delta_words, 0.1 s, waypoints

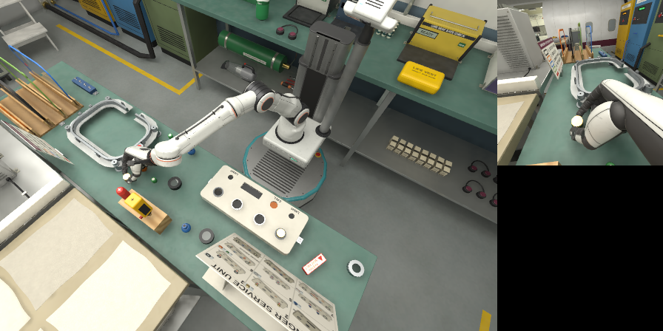R -503 888 454, -53 77 -37, -58 -1 81, 12, tips 22 43 176, 22 91 177, 9 61 101, -14 57 90, -30 56 81. Base. Camera 926, 1 87 49, 100 -1 0

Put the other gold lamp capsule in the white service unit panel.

R right 10 up 30 close 12t501512497i501488497m500500494r500501494l500502495 B500500500
